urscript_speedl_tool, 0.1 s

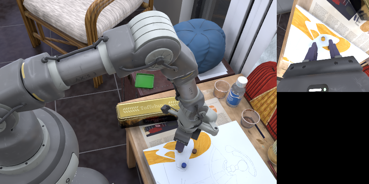R 177 919 500, -1 100 0, 46 0 89, 40. Camera 1021, 2 78 62, 100 -2 0

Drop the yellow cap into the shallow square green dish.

speedl(in_tool([-0.002, -0.002, 0.012, 0.00, 0.00, 0.00]), a=5)
rq_move(147)
